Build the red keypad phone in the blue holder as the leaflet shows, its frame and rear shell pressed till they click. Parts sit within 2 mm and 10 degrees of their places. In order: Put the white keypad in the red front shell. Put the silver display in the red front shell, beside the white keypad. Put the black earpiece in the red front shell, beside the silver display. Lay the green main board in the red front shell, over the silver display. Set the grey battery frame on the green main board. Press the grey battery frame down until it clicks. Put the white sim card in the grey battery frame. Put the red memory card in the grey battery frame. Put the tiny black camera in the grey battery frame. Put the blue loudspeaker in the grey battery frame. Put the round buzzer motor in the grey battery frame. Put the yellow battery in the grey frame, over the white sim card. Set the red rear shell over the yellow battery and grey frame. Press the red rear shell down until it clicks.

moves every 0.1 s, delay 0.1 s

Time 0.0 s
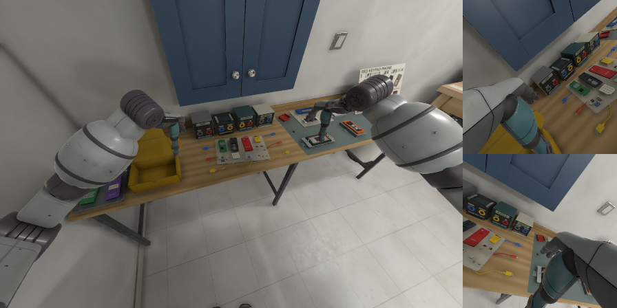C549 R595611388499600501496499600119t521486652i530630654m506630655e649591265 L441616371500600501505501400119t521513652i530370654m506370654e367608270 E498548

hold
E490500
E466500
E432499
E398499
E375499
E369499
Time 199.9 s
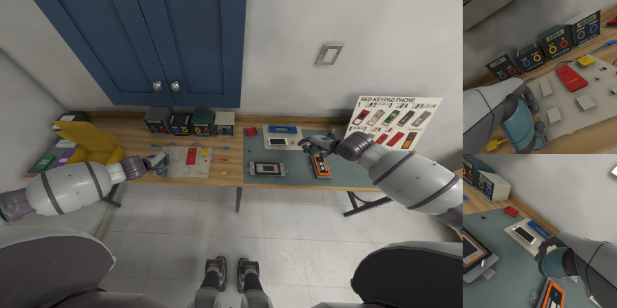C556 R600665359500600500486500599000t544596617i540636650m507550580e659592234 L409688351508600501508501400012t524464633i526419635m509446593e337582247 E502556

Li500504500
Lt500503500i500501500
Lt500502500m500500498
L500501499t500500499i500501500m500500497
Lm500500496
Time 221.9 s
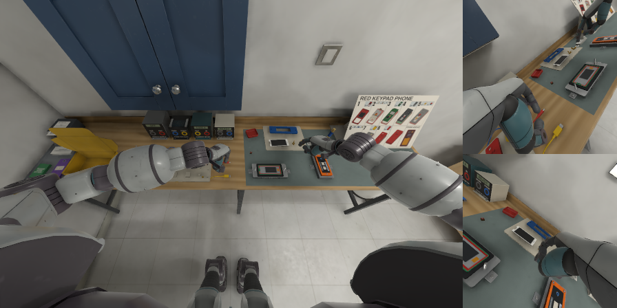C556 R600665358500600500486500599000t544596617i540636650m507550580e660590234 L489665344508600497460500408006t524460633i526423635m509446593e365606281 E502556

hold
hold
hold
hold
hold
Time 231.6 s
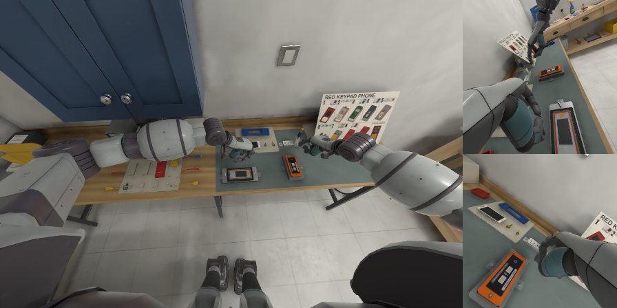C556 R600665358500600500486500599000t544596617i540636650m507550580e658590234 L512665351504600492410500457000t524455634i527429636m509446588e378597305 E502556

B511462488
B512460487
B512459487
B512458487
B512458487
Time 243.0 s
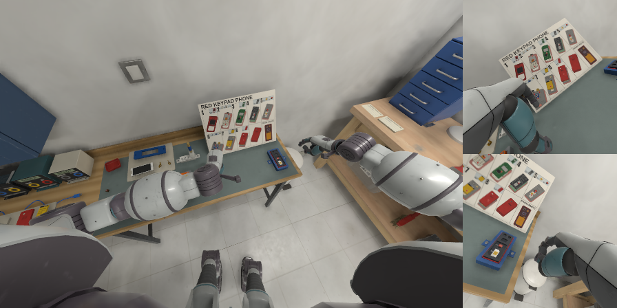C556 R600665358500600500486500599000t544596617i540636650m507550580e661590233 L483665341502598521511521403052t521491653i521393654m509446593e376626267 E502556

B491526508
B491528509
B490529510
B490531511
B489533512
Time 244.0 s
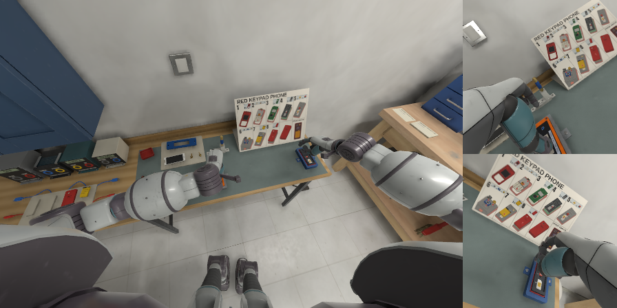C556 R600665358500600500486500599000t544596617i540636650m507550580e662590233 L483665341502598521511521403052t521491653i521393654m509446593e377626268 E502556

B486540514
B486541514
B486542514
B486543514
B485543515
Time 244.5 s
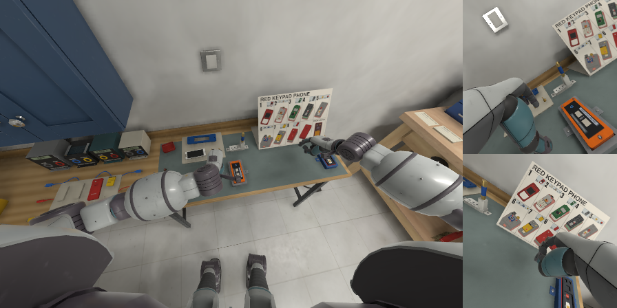C556 R600665358500600500486500599000t544596617i540636650m507550580e662590233 L483665341502598521511521403052t521491653i521393654m509446593e377626268 E502556

B485543515
B485543515
B486543515
B486543515
B486543514
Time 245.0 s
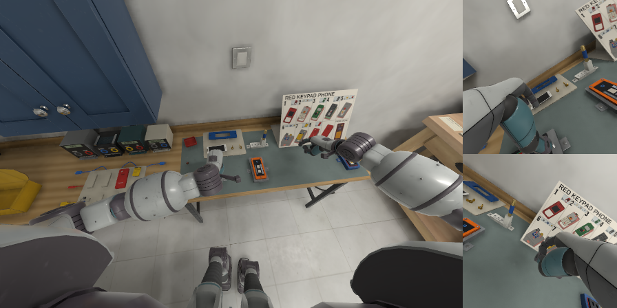C556 R600665358500600500486500599000t544596617i540636650m507550580e662590233 L483665341502598521511521403052t521491653i521393654m509446593e377626268 E502556

B485542514
B486542514
B486541514
B487540514
B487539514
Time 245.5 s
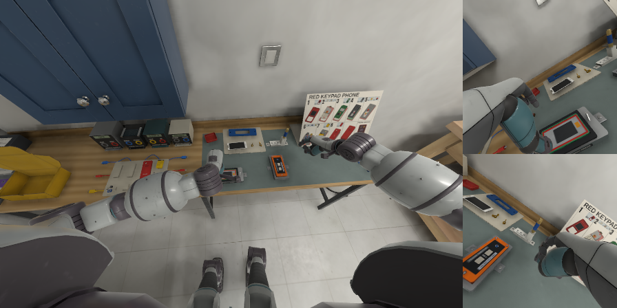C556 R600665358500600500486500599000t544596617i540636650m507550580e662590234 L483665341502598521511521403052t521491653i521393654m509446593e377626268 E502556

B487538513
B487536512
B488535512
B489534512
B490532511
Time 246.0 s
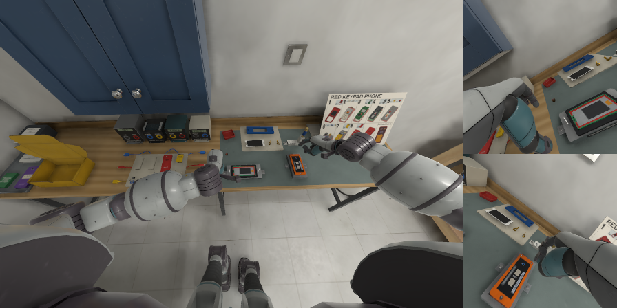C556 R600665358500600500486500599000t544596617i540636650m507550580e662590234 L483665342502598521511521403052t521491653i521393654m509446593e377626268 E502556

B490530510
B490528509
B491526509
B492524508
B493522508
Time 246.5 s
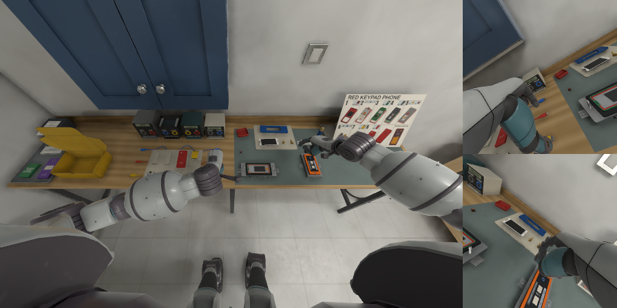C556 R600665358500600500486500599000t544596617i540636650m507550580e662590234 L483665341502598521511521403052t521491653i521393654m509446593e377626267 E502556

B493520507
B494518506
B495516505
B496513504
B497511504
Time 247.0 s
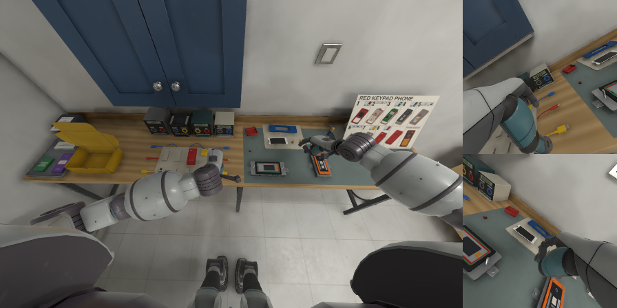C556 R600665358500600500486500599000t544596617i540636650m507550580e661590234 L483665341502598521511521403052t521491653i521393654m509446593e376626267 E502556

B497508503
B498506502
hold
hold
hold
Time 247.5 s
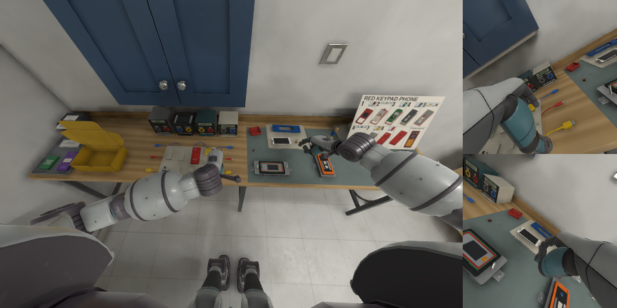C556 R600665358500600500486500599000t544596617i540636650m507550580e660590234 L483665341502598521511521403052t521491653i521393654m509446593e375626267 E502556

hold
hold
hold
L492500502
L483501505
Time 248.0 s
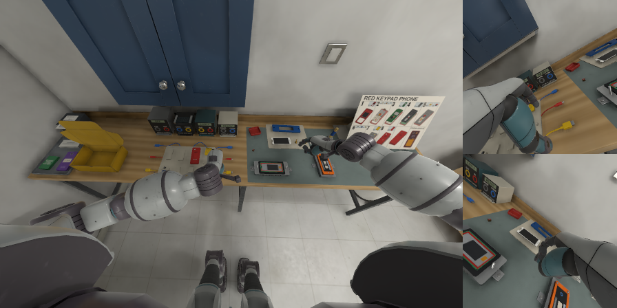C556 R600665358500600500486500599000t544596617i540636650m507550580e660590234 L483665341502598521511521403052t521491653i521393654m509446593e375626267 E502556

L470503508
L459504510e466473489
L449504513e459465486
L444503515e458460484
L442505515e460459482
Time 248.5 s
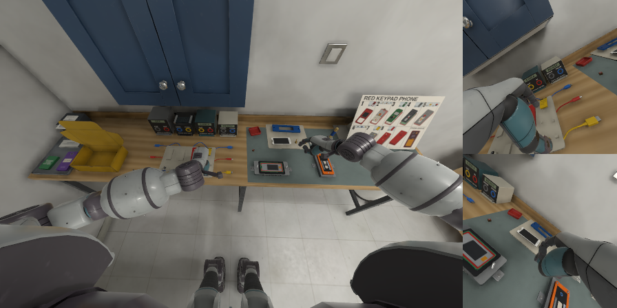C556 R600665358500600500486500599000t544596617i540636650m507550580e660590234 L464666346502598521511521403052t521491653i522393654m509446593e362616262 E502556

L441504516500501500500e463458482
L441505516e466458483
L442503516e470459484
L442504516500500499500e474461484
L442504515e478463485
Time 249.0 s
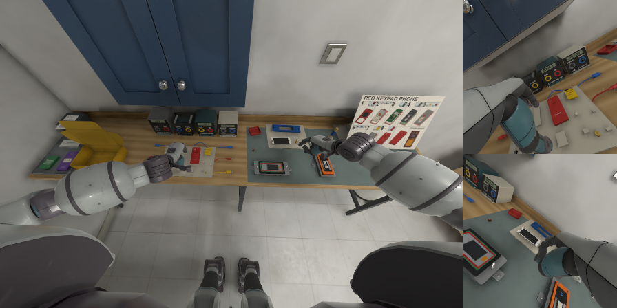C556 R600665358500600500486500599000t544596617i540636650m507550580e660590234 L435668354502598521510521403052t521491653i522393654m509446593e344595253 E502556

L445504514e481466487
L449503514
L458505512
L467506509
L479508505
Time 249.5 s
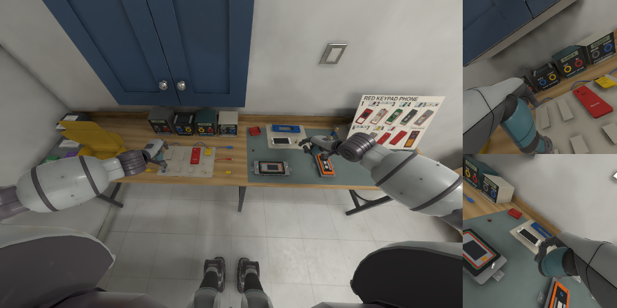C556 R600665358500600500486500599000t544596617i540636650m507550580e660590233 L409670361503598521510520403052t521491653i522393654m509446593e336579247 E502556

L489509503
L497506501
hold
L500500500
hold
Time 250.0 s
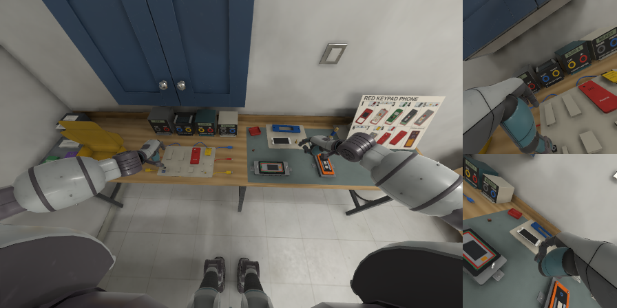C556 R600665358500600500486500599000t544596617i540636650m507550580e660590233 L405673362503598521510520403052t521491653i522393654m509446593e335578246 E502556

L500500500500501500500
hold
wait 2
L500507500500499500500
L500513500500498500500
L500516499
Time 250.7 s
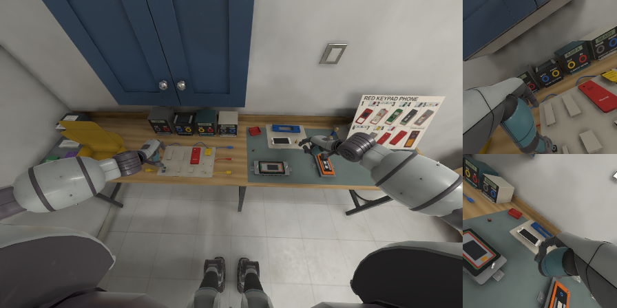C556 R600665358500600500486500599000t544596617i540636650m507550580e660590234 L405674362503598521509521403052t521491653i522393654m509446593e335579246 E502556

L499512500
L499507500
L500503500
L501500504
L501500507
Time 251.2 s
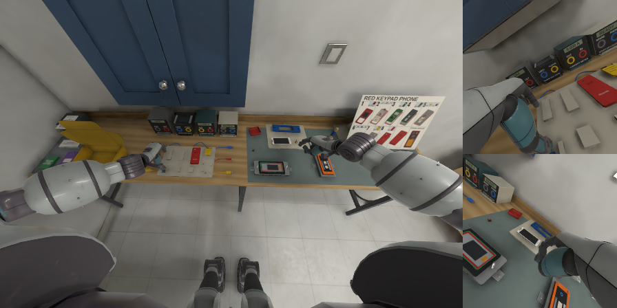C556 R600665358500600500486500599000t544596617i540636650m507550580e660590233 L405679362502598521511520403052t521491653i522393654m509446593e337582246 E502556

L501500509
L500501508
L500500505
hold
L500498499
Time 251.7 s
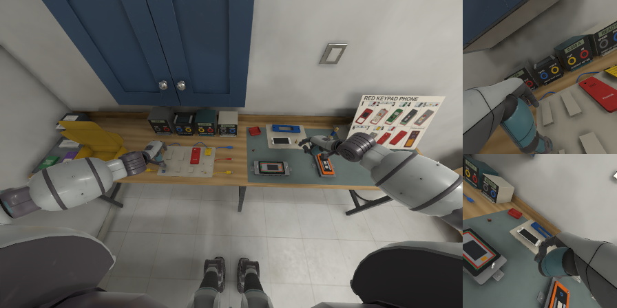C556 R600665358500600500486500599000t544596617i540636650m507550580e660590233 L405679365502598521511520403052t521491653i522393654m509446593e338584248 E502556

L500495499
L500492498
L500490497500502500500t500498500i500503500
L500491494499511501500t501496498i500506496
L500493493498521501500t501492492i501509490
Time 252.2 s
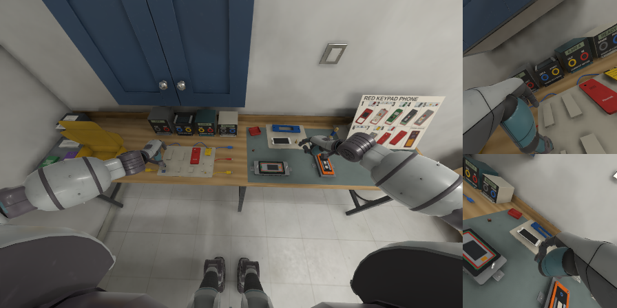C556 R600665358500600500486500599000t544596617i540636650m507550580e660590233 L405676364502598521510520403051t521491653i522393654m509446593e337582247 E502556

L500496494497527502500t502489484i502509485
L500499496496528501500t502490483i502508486
L500499498496525501500t501493488i502508491
L499499500497521500500t501493495i502509496
L500499499498517500500t500491499i501510499
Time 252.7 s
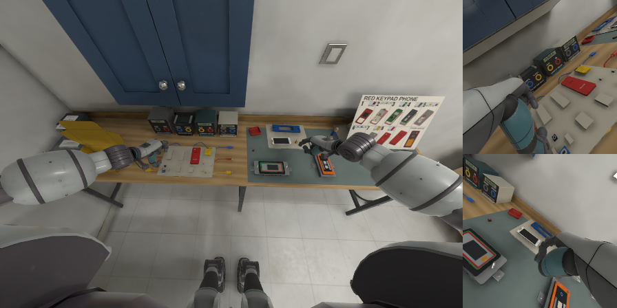C556 R600665358500600500486500599000t544596617i540636650m507550580e660590234 L406675362506599514469515406028t524476635i524409636m509446593e333570249 E502556

L499500499498516500500t500492500i501510500
L500500499497515501500i501510500
L499499500498514501500t500495500i500505500e502483519
L500500500498514501500t500493500i500504500
L499499500498514501500t500492500i500502500
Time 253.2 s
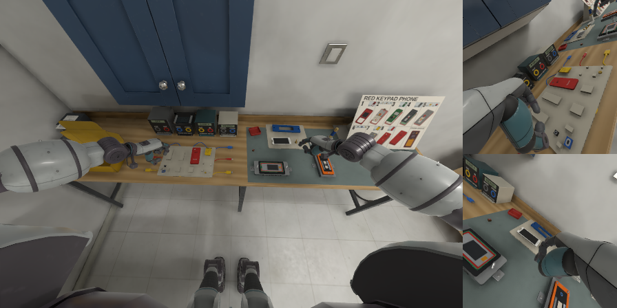C556 R600665358500600500486500599000t544596617i540636650m507550580e660590234 L406675361508599508444511418010t524465634i526424635m509446593e333562256 E502556

L501500499497514501500t500503499i500503499m500500498
L501500499497518501500t500503499i500501500m499500500e503511504
L501500499497523501500t500500499
L501501498496527501500t500497500m500500501
L501499499496530502500t500495500
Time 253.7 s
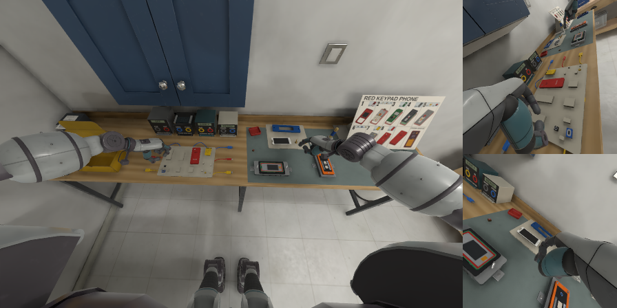C556 R600665357500600500486500599000t544596617i540636650m507550580e660590233 L406675360507600502422506438007t524463633i527426635m508446593e334564260 E502556

L502501498495533502500t500499500i500501499m500500499
L502502497495534502500i500501500m500499500
L502504496496529502500m500500501
L501510494497519502500t500499500i500501500m500500499e511507518
L500514493498509502500t500499500i500499500m500501500
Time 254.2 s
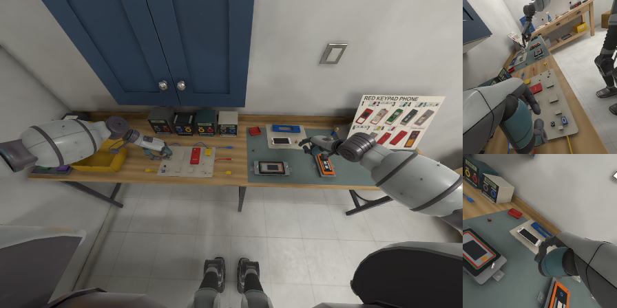C556 R600665357500600500486500599000t544596617i540636650m507550580e660590233 L406675358503600493401502486004t524460633i527426635m508445593e340571270 E502556

L500512496t500498500i500499500
L500509498m500500501
hold
L500501501
Lt500499500
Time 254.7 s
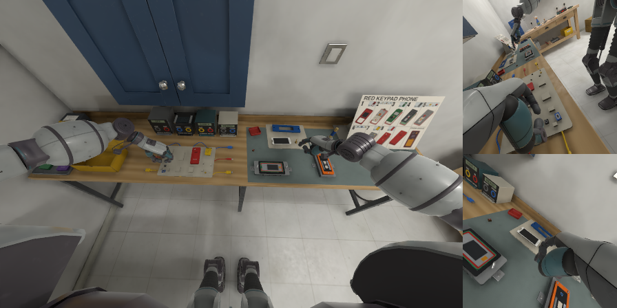C556 R600665358500600500486500599000t544596617i540636650m507550580e660590234 L406680356500600491400500494002t524458633i527426635m508446593e342573274 E502556

hold
hold
L499504497
L499509495500499500500
L499514494500498500500
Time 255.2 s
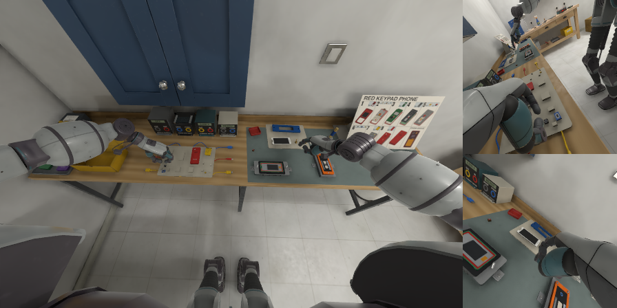C556 R600665358500600500486500599000t544596617i540636650m507550580e660590234 L406681356500600491400500494001t524458633i527426635m508446593e342573274 E502556

L500515495
L500513497
L500510499
hold
hold
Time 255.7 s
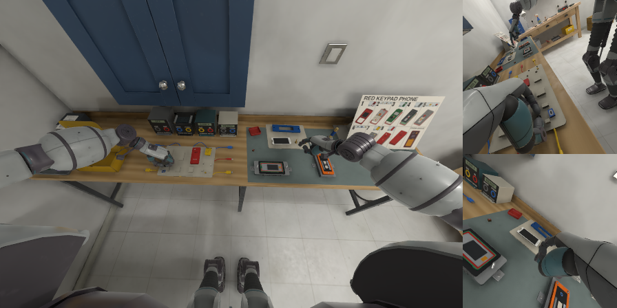C556 R600665358500600500486500599000t544596617i540636650m507550580e660590234 L406688354501600491400500493001t524458633i527426635m508446593e343576273 E502556

hold
L500500500t500497500i500503500
Lt500496500i500505500
Lt500496500
Lt500496500i501505500
Lt500501500i500501499
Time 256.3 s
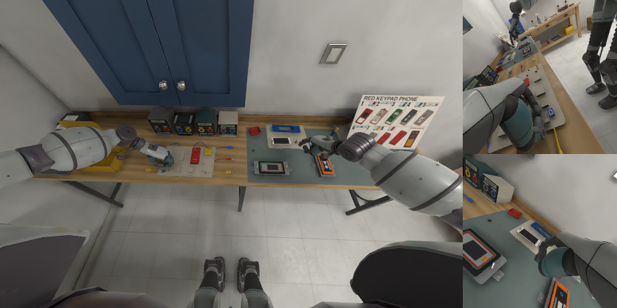C556 R600665358500600500486500599000t544596617i540636650m507550580e660590234 L406688354500600491400500493000t524454633i527429636m508446593e343576273 E502556

Lt500500499m500500498
Lm500500497
Lt500498499i500502499m500500496
Li500502500
Lm500500498
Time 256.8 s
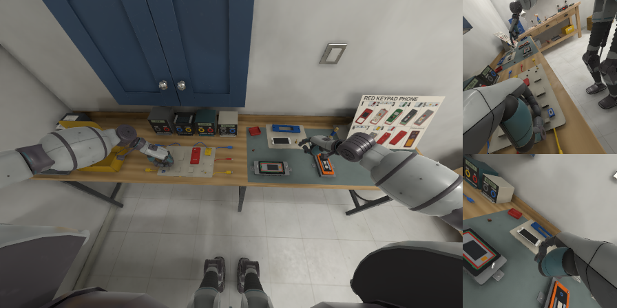C556 R600665358500600500486500599000t544596617i540636650m507550580e660590234 L406688354500600491400500493000t524455633i527430635m509446590e343576273 E502556

hold
hold
L500493500
L501484500
L507473499
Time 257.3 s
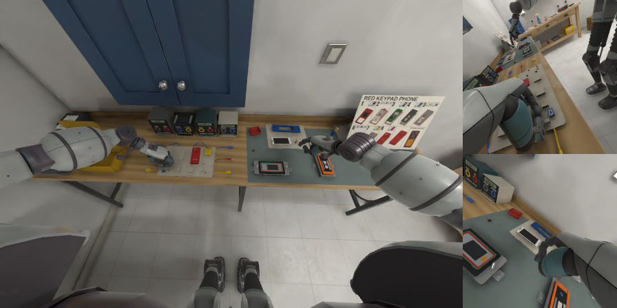C556 R600665358500600500486500599000t544596617i540636650m507550580e660590234 L406687354500600491400500493000t524455633i527430636m509446588e343576273 E502556

L516469497e493484497
L532473494500498500500e496488501
L546482492499496499500e501495505
L555489491499494499500e504501507
L556491492500493500500e505502509
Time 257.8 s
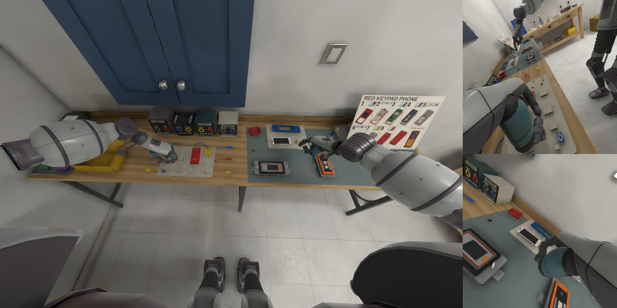C556 R600665358500600500486500599000t544596617i540636650m507550580e660590234 L418674352501600491401500490000t524455633i527430636m509446588e341570272 E502556

L557493490500491500500e506503511
L556492490500490499500e507502512
L555491490500489499500
L556491491500489499500
L556492490500490500500
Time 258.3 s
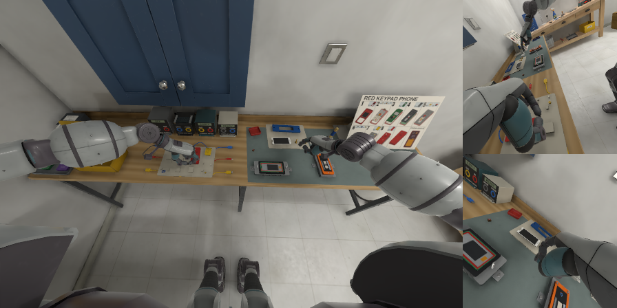C556 R600665358500600500486500599000t544596617i540636650m507550580e660590234 L446670348502600491403500474000t524455633i527430636m509446588e344571278 E502556

L556492490500491500500
L552492491501492500500
L547493492501494499500
L539495493500496499500e516511516
L531496494e514509515
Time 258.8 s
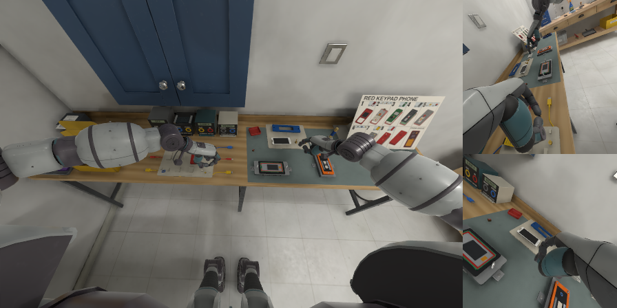C556 R600665358500600500486500599000t544596617i540636650m507550580e660590234 L473666344503600492408500460000t524455633i527430636m509446588e352577288 E502556

L522496497500499500500e510507511
L515499497e507506506
L508498499e504502503
hold
hold
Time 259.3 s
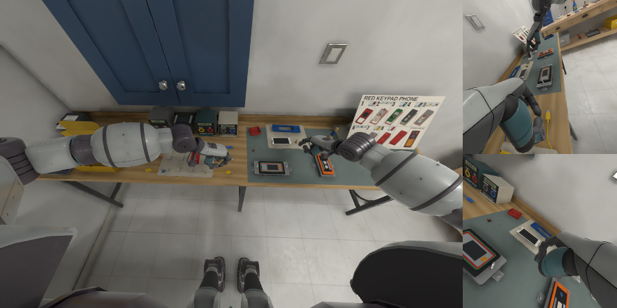C556 R600665358500600500486500599000t544596617i540636650m507550580e660590234 L484665342503600492409500458000t524455633i527430636m509446588e357581293 E502556

hold
hold
hold
hold
B500499500
B501497499
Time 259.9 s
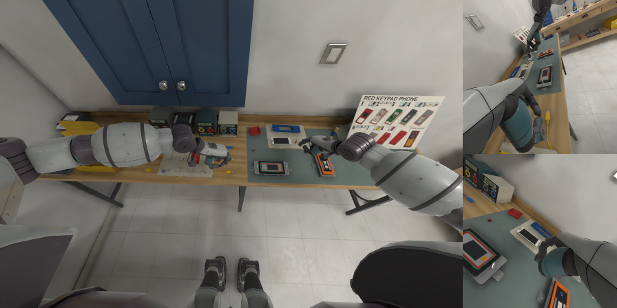C556 R600665358500600500486500599000t544596617i540636650m507550580e660590234 L484665342503600492409500458000t524455633i527430636m509446588e357581293 E502556

B502494498
B503491497
B503489496
B504486495
B505484495
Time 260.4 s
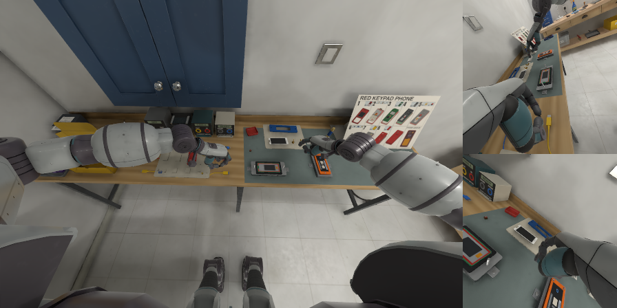C556 R600665358500600500486500599000t544596617i540636650m507550580e659590234 L484665342504600492409500458000t524455633i527430636m509446588e357581292 E502556

B506482494
B506480493
B507478492
B508475492
B508473491
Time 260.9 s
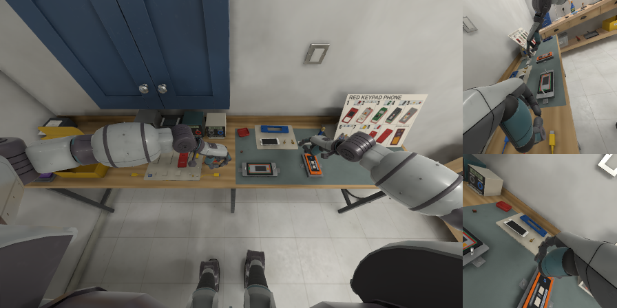C556 R600665358500600500486500599000t544596617i540636650m507550580e659590234 L484665342504600492409500458000t524455633i527430636m509446588e356581292 E502556

B508471491
B509470490
B510468489
B511466488
B511464488
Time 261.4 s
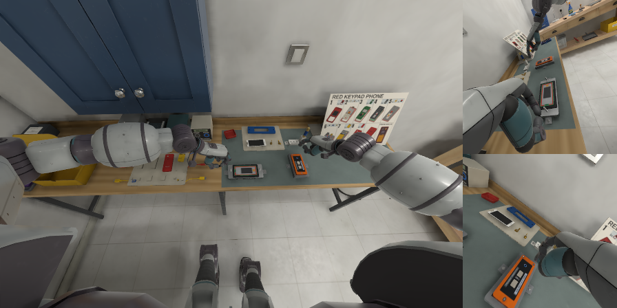C556 R600665358500600500486500599000t544596617i540636650m507550580e659590234 L484665342504600492409500458000t524455633i527430636m509446588e356581292 E502556

B511463488
B511462487
B512461487
B512459486
B512458486
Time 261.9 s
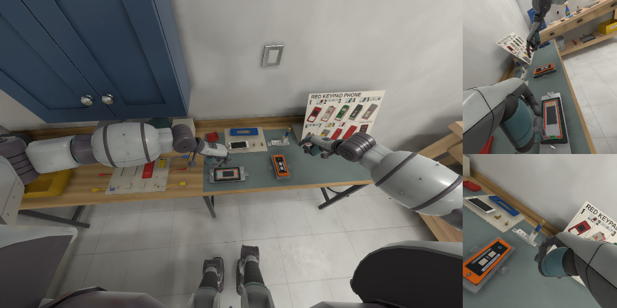C556 R600665358500600500486500599000t544596617i540636650m507550580e658590234 L484665342503600492409500458000t524455633i527430636m509446588e355581292 E502556

B512458486
B513458486
B513457486
B513456485
B513456485
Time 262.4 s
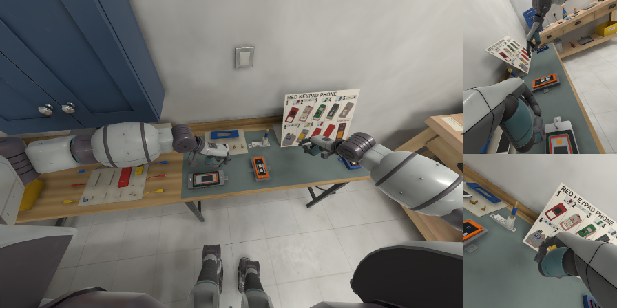C556 R600665358500600500486500599000t544596617i540636650m507550580e658590234 L484665342503600492409500458000t524455633i527430636m509446588e355581292 E502556

B513457485
B513457486
B513457486
B513457486
B513458485
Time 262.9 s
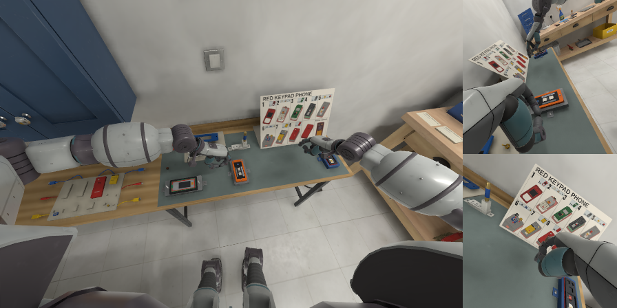C556 R600665358500600500486500599000t544596617i540636650m507550580e658590234 L484665342503600492409500458000t524455633i527430636m509446588e355581292 E502556

B512458486
B512459486
B512460487
B512462487
B511463488
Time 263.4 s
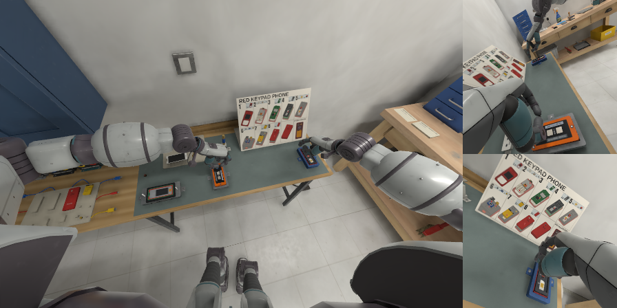C556 R600665358500600500486500599000t544596617i540636650m507550580e658590234 L484665342503600492409500458000t524455633i527430636m509446588e355581292 E502556

B510465488
B510466488
B510467489
B510469490
B509471490
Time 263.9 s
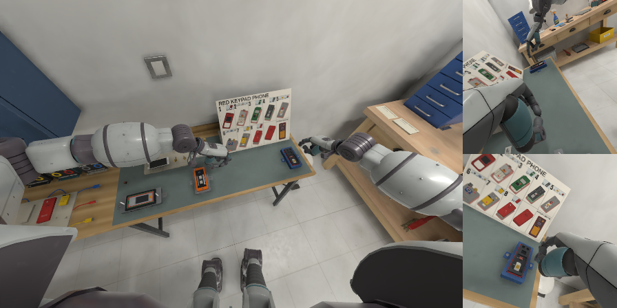C556 R600665358500600500486500599000t544596617i540636650m507550580e658590234 L484665342503600492409500458000t524455633i527430636m509446588e355581292 E502556

B508473491
B507475492
B507477493
B506479493
B506482493
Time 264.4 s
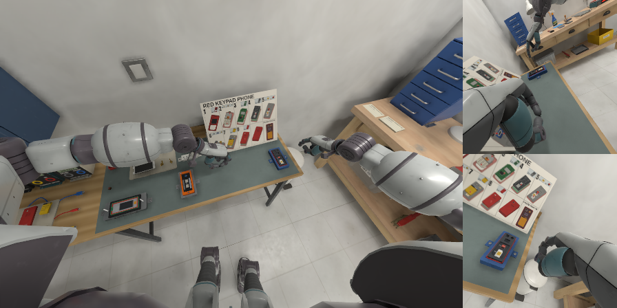C556 R600665358500600500486500599000t544596617i540636650m507550580e659590234 L484665342503600492409500458000t524455633i527430636m509446588e356581293 E502556

B505484494
B504486495
B503489497
B503491497
B502494498
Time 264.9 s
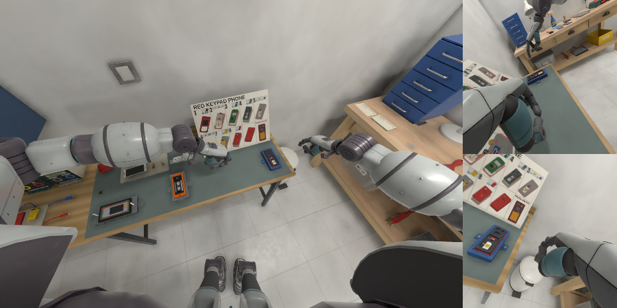C556 R600665358500600500486500599000t544596617i540636650m507550580e659590234 L484665342503600492409500458000t524455633i527430636m509446588e357581293 E502556

B501496498
hold
hold
hold
hold
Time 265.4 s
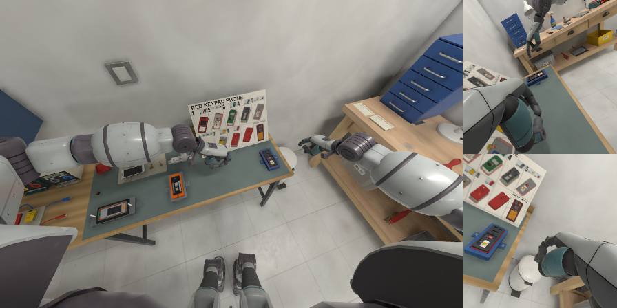C556 R600665358500600500486500599000t544596617i540636650m507550580e660590234 L484665342503600492409500458000t524455633i527430636m509446588e357581293 E502556

hold
L507501504
L514502507
L525504513
L533505518
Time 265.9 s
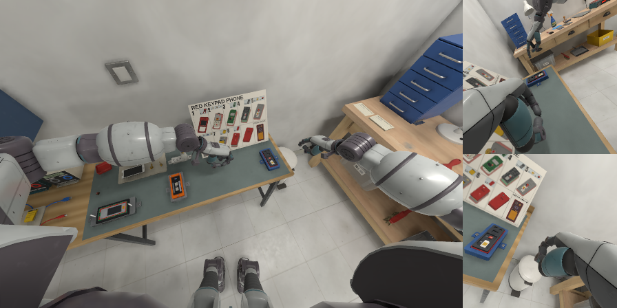C556 R600665358500600500486500599000t544596617i540636650m507550580e660590234 L488665344504600492409500458000t524455633i527430636m509446588e359582295 E502556

L542507522
L547507525
L550508526e545514531
L550507526e546511529
L549508525501499500500e547511526
